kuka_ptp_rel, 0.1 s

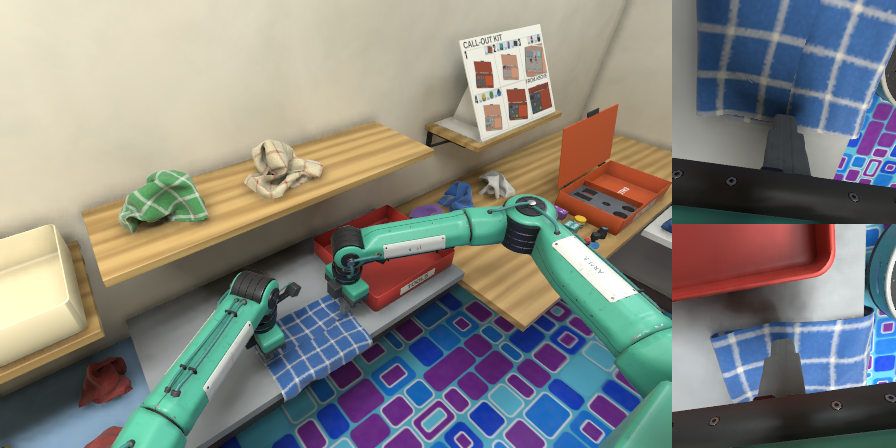R joints 95 23 -101 83 -86 80 -31, 665 -87 871, 5 0 -100, -100 -1 -5, 0. L joints 86 29 -88 85 86 -89 -33, 662 130 871, 2 -1 -100, -100 -1 -2, 0. Torso joints 544. Base. Camera 183 281 1605, 64 -46 -61, -58 -81 -1

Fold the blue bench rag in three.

R: PTP_REL {A1 -0.13, A2 -0.71, A3 0.23, A4 -2.10, A5 0.73, A6 0.52, A7 -1.44}
L: PTP_REL {A1 0.65, A2 -0.82, A3 -0.75, A4 -1.94, A5 0.92, A6 0.10, A7 -1.07}
SET_torso({t1 -3.0})
